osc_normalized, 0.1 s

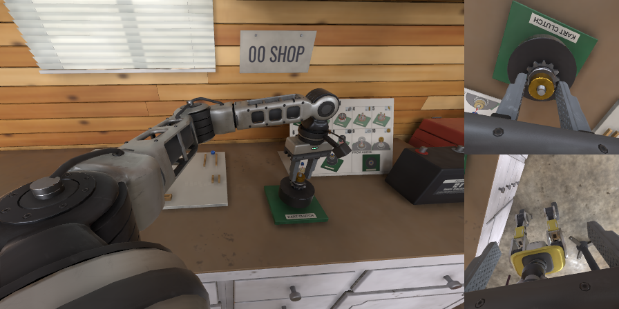R 325 -103 433, 0 0 -100, 0 -100 0, 110. L 504 244 126, 0 0 -100, -89 45 0, 38. Base. Head 50 33. Camera 97 68 454, 54 64 -54, 77 -64 0

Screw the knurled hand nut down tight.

[0.000, 0.000, 0.000, 0.000, 0.000, 0.000, -1.00, 0.000, 0.000, 0.000, 0.006, -0.005, 0.344, 0.31, 0.000, 0.000, 0.000, 0.000, 0.000]
